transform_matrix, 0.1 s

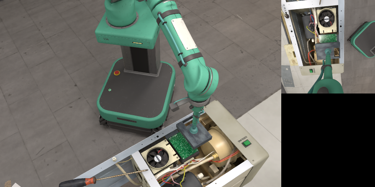R 601 455 839, 0 1 -100, -65 -76 0, 0. Camera 1120 466 1766, -56 -22 -80, -26 96 -8
matrix: 0.764 -0.646 -0.003 0.601 -0.646 -0.764 0.005 0.455 -0.005 -0.002 -1.000 0.839; gripper: 0.000

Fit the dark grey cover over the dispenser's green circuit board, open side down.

matrix: 0.763 -0.647 -0.001 0.624 -0.647 -0.763 0.003 0.428 -0.003 -0.002 -1.000 0.819
